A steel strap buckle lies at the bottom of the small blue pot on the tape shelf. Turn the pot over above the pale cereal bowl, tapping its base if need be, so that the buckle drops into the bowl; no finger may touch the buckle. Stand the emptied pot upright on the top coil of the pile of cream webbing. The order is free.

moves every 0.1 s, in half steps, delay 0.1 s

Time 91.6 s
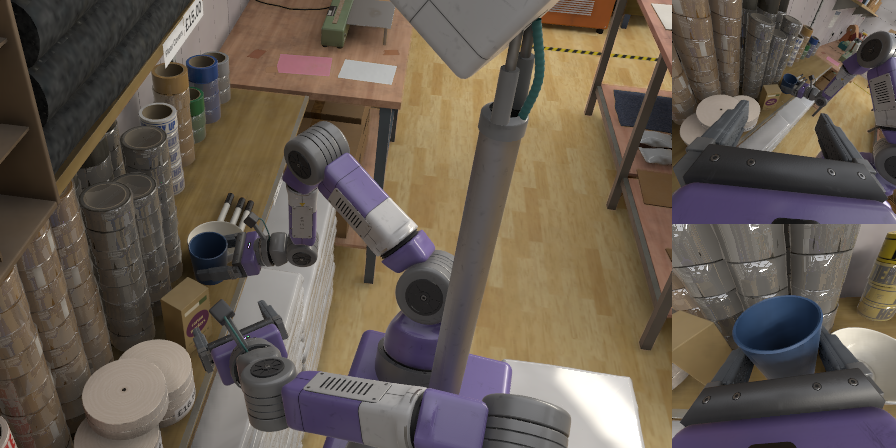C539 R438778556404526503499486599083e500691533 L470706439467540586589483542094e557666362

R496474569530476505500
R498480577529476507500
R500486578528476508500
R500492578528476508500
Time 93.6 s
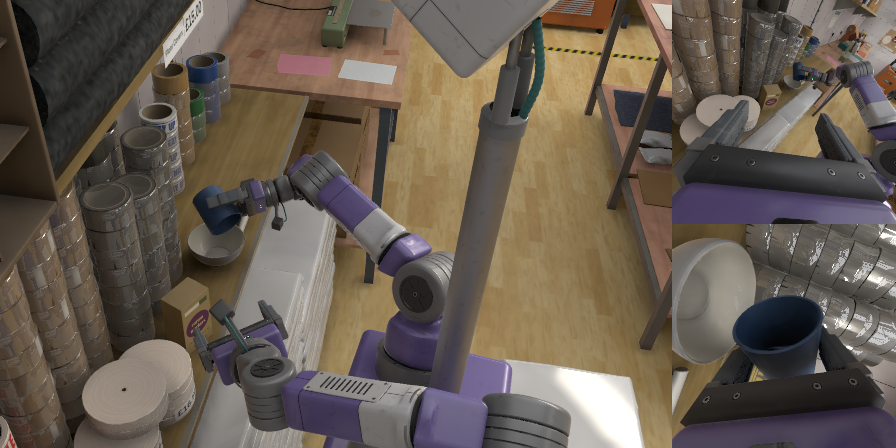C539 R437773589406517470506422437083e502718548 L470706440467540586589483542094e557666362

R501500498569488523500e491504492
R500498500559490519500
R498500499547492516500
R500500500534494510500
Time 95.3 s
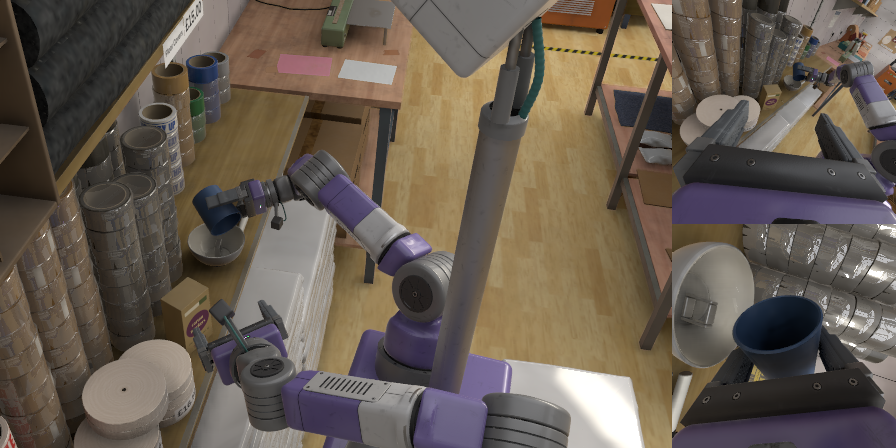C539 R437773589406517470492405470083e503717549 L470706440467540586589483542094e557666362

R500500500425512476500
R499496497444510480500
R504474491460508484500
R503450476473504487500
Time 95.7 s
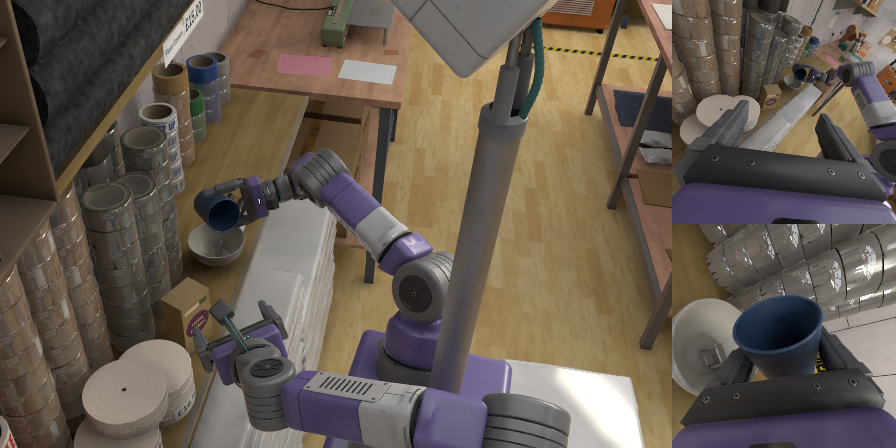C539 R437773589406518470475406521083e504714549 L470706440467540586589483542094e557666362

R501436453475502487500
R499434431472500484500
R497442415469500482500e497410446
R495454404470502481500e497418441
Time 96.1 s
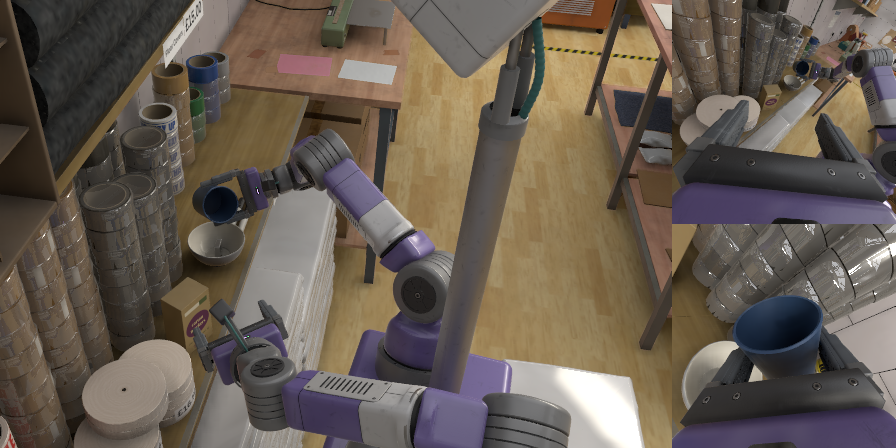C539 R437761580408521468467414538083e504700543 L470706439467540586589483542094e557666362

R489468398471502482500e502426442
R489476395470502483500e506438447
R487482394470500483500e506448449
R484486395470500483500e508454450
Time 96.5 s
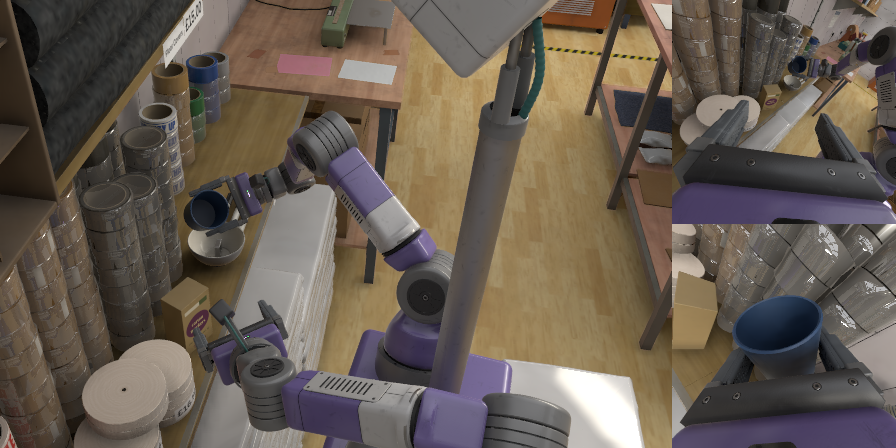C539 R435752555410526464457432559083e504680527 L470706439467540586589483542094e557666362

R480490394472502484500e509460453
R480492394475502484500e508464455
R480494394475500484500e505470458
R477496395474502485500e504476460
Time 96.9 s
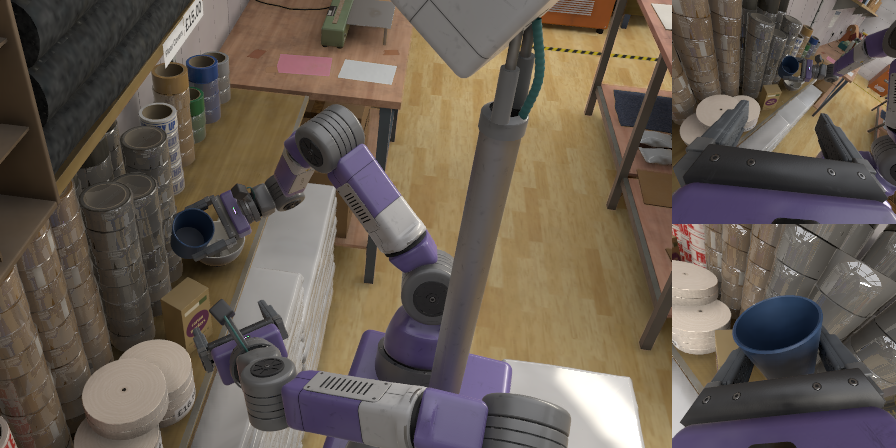C539 R431751535413528460451449571083e506674520 L470706439467540586589483542094e557666362

R477498395475502487500e502482461
R477498395475502487500e499484461
R477500395477500488500e496488462
R477502395480500487500e494492461
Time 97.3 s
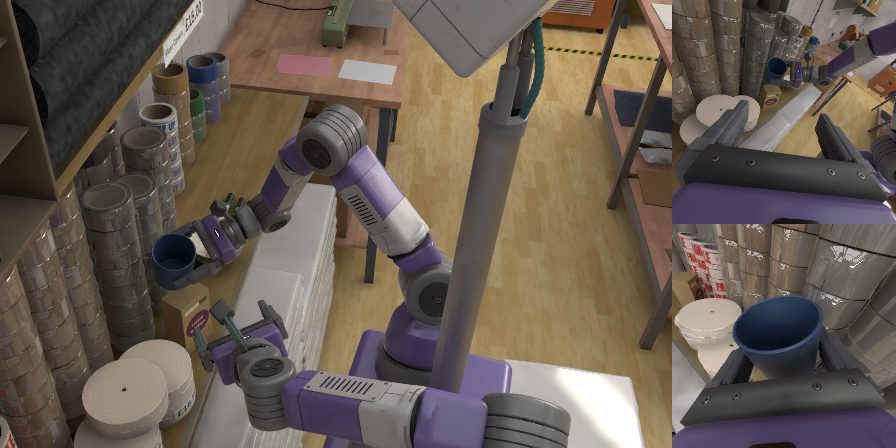C539 R426750509416529455447472580083e506669509 L470706439467540586589483542094e557666362

R477502395480502487500e493494460
R477502395481502488500e491496459
R477502395482502491500e488500456
R477504395482502491500e484504454
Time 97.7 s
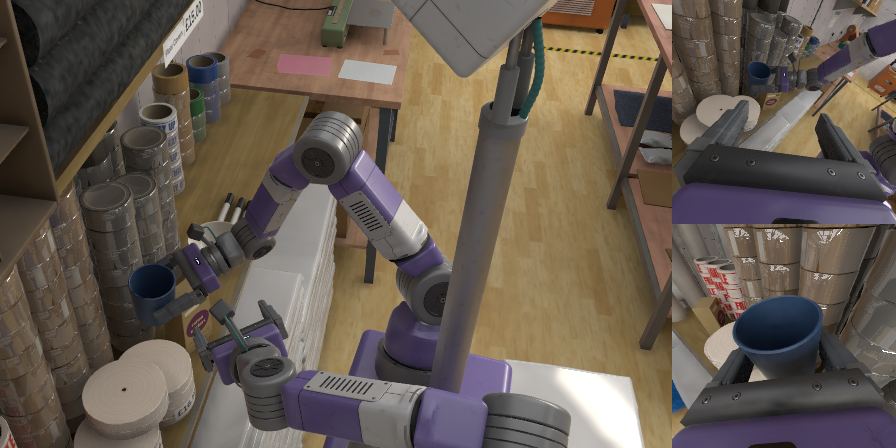C539 R421750486418530451446489584083e504668500 L470706439467540586589483542094e557666362

R478508398487500491500e484508451
R478514401490500494500
R482520413
R488526430
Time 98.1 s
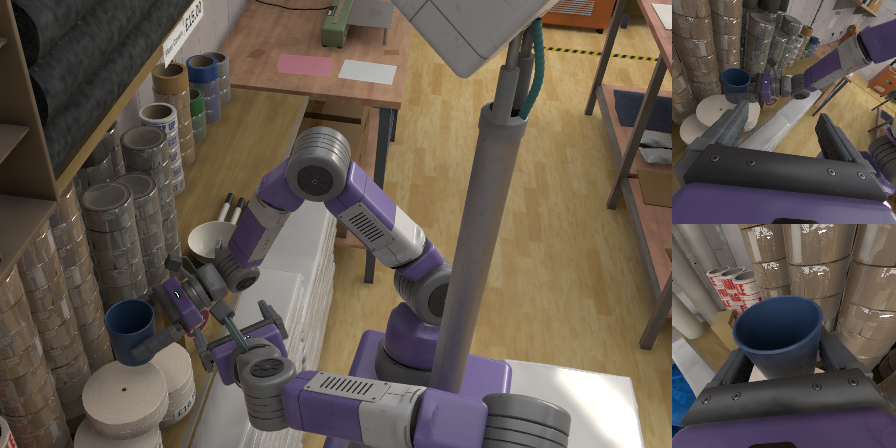C539 R416752467419530449446499584083e501670492 L470706439467540586589483542094e557666362

R493528455
R495528475
R498524489
R500520496
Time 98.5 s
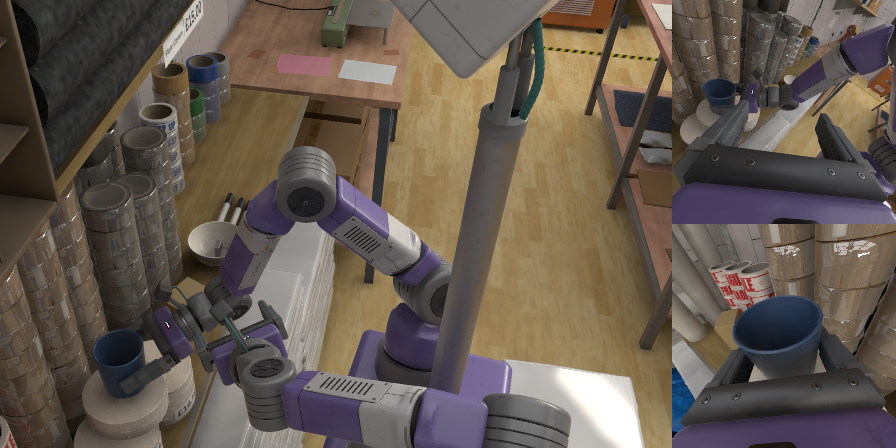C539 R414759455419530449446500584083e495675484 L470706439467540586589483542094e557666362

R501516498
R500514500498500499500
hold
R500508500
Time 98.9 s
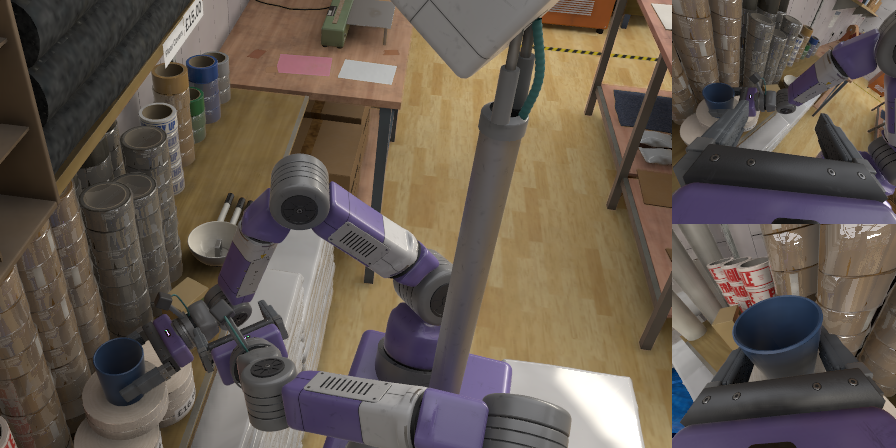C539 R414761455419529449446500584083e494677484 L470706439467540586589483542094e557666362

hold
hold
R500508500501500498511
hold
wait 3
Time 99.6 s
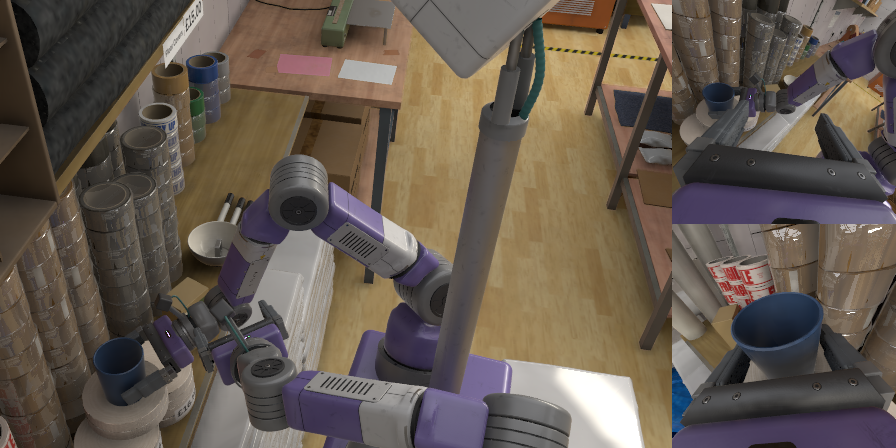C539 R414762455419529449446500584094e493677484 L470706439467540586589483542094e557666362

hold
R505498503
R510498506
R524494515
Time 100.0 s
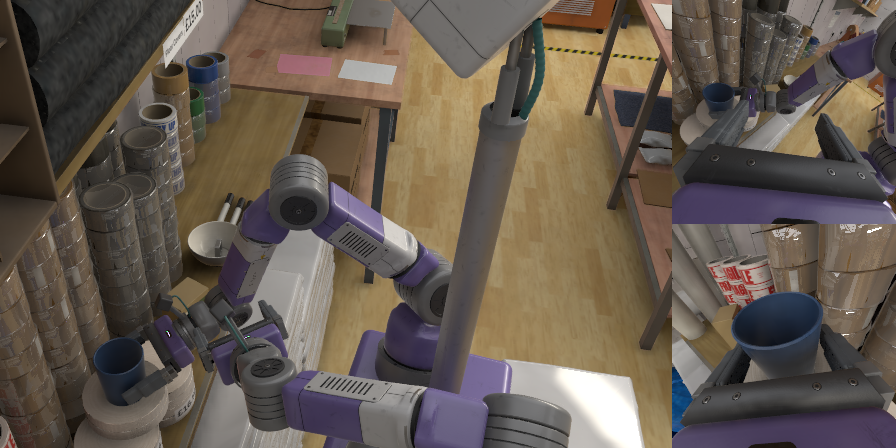C539 R415762455419530449446500584094e494677484 L470706439467540586589483542094e557666362

R539488525
R553482536
R564476541e533466526
R564474541
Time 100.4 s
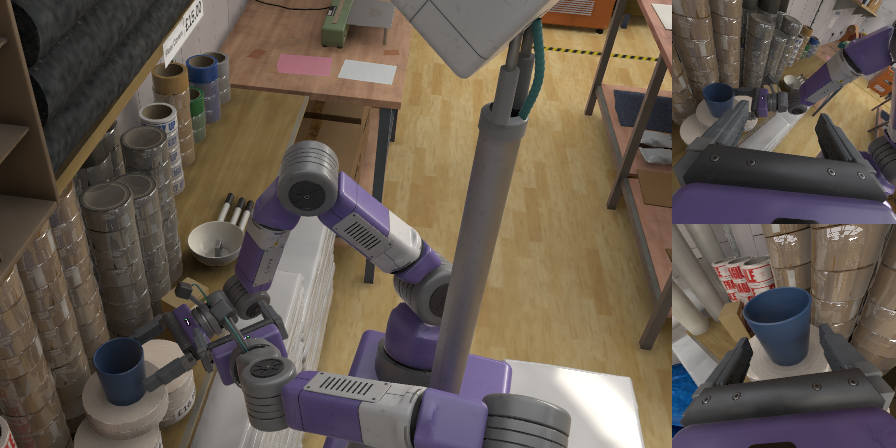C539 R426758462419530449447500585094e499671489 L470706440467540586589483542094e557666362

R557474534
R542480527
R525484516
R513492509
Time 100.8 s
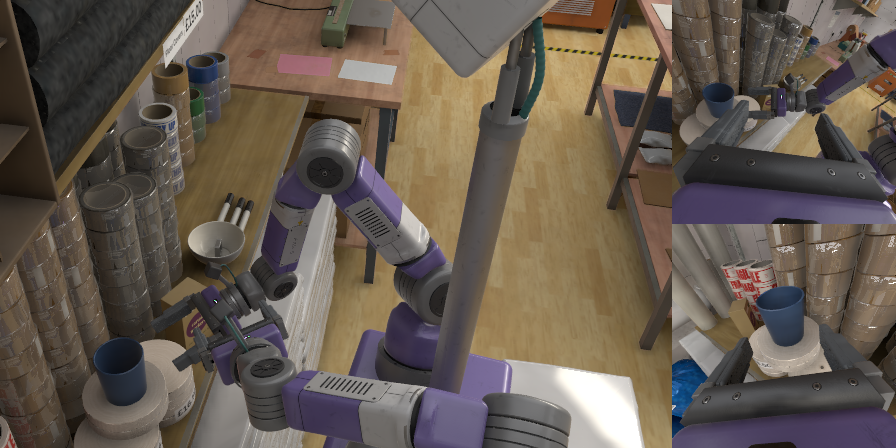C539 R435754468419529449447500585094e505666494 L470706440467540586589483542094e557666362

hold
hold
hold
hold
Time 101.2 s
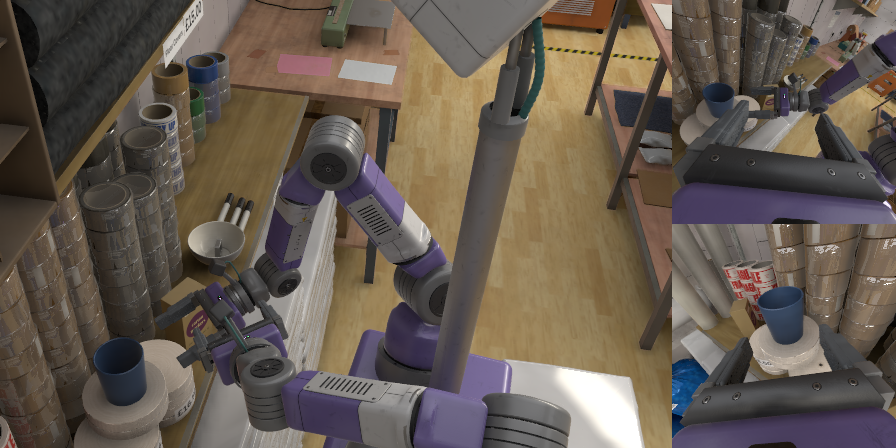C539 R436754469419530449446500584094e507665495 L470706439467540586589483542094e557666362

hold
hold
hold
hold
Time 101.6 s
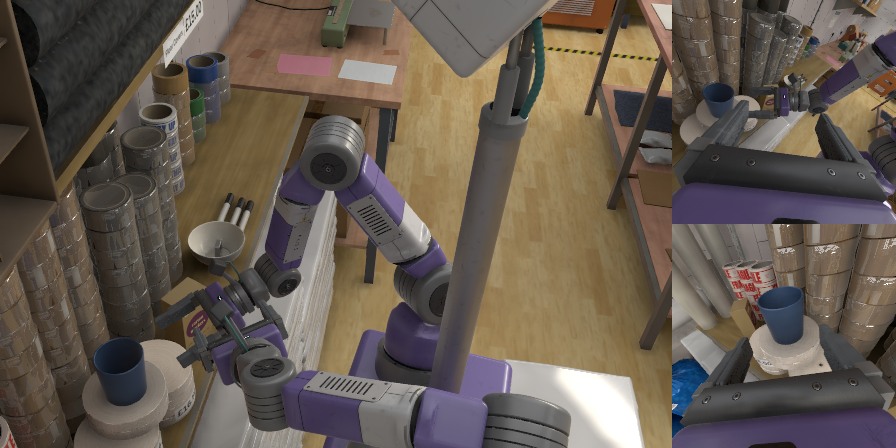C539 R436754469419530449446500584094e507665495 L470706439467540586589483542094e557666362

hold
hold
hold
hold
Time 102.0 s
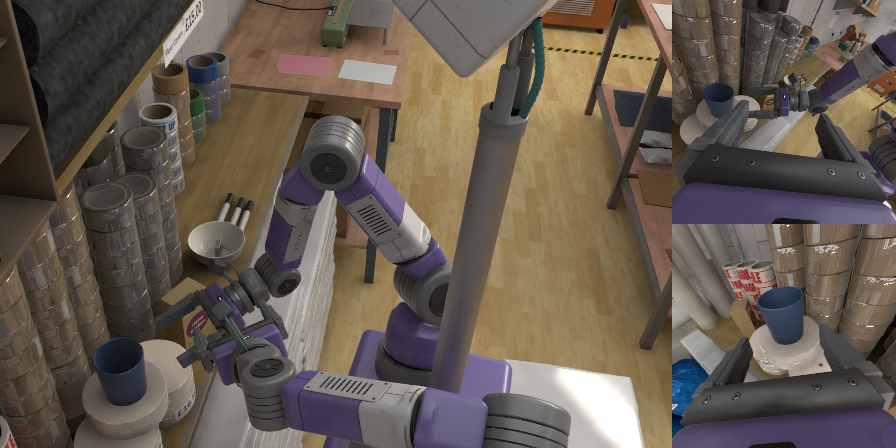C539 R436754469419530449446500584094e507665495 L470706439467540586589483542094e557666362

done
